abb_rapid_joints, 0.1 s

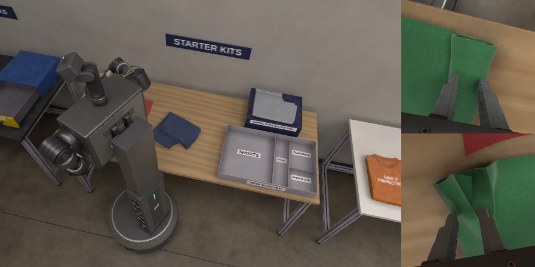R joints 61 26 -103 86 -62 -24 35, 447 -203 54, -1 0 -100, -93 -37 1, 27. L joints 12 -8 -48 80 -8 -93 -12, 382 -48 47, 7 3 -100, 93 37 8, 25. Torso joints 939. Base. Camera -759 487 1681, 29 -50 -81, -83 -56 5
T_ROB_R: MoveAbsJ [61.0,26.1,-102.9,85.7,-61.9,-23.6,35.2], vmax, fine, tool0;
T_ROB_R: g_MoveTo 26.7;
T_ROB_L: MoveAbsJ [12.3,-7.9,-48.4,80.0,-7.8,-92.6,-11.6], vmax, fine, tool0;
T_ROB_L: g_MoveTo 25.3;
Set_torso [938.7];
Set_base [0.0,0.0,0.0];

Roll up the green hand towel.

T_ROB_R: MoveAbsJ [61.9,23.3,-102.7,80.7,-61.9,-21.3,32.1], vmax, fine, tool0;
T_ROB_L: MoveAbsJ [13.2,-7.9,-46.0,78.9,-7.9,-92.3,-12.4], vmax, fine, tool0;
Set_base [-12.3,0.2,-1.7];
